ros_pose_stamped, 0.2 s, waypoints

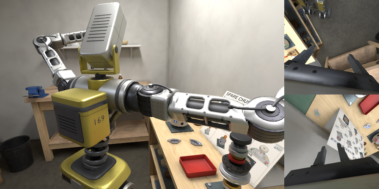R 266 -668 323, 31 2 -95, -5 100 1, 36. L 331 316 411, 0 0 -100, 0 100 0, 110. Base. Camera -373 -436 509, 82 49 -28, 51 -86 -3
right_pose: {position: {x: 0.2661, y: -0.6685, z: 0.3227}, orientation: {x: -0.026, y: 0.988, z: 0.008, w: 0.155}}
right_gripper: {position: 0.0360}
left_pose: {position: {x: 0.3311, y: 0.3156, z: 0.4109}, orientation: {x: -0.001, y: 1.000, z: 0.000, w: 0.000}}
left_gripper: {position: 0.1100}
base: {forward: 0.0000, left: 0.0000, turn_left: 0.000}

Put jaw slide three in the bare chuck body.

right_pose: {position: {x: 0.2372, y: -0.7140, z: 0.3099}, orientation: {x: -0.035, y: 0.985, z: 0.004, w: 0.171}}
left_pose: {position: {x: 0.3312, y: 0.3157, z: 0.4108}, orientation: {x: -0.001, y: 1.000, z: 0.000, w: 0.000}}
base: {forward: -0.0001, left: 0.0000, turn_left: 0.000}
